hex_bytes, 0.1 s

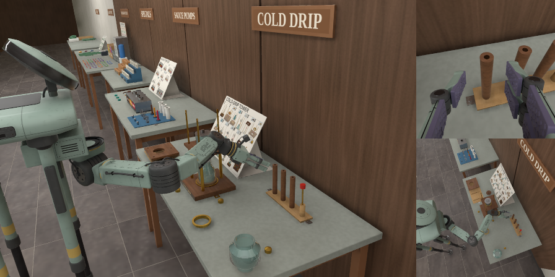R 193 684 1361, 84 53 12, 15 0 -99, 50. Base. Camera 854, -3 38 93, 100 7 0

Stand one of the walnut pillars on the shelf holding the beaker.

7FC8008098048117F6955800800800
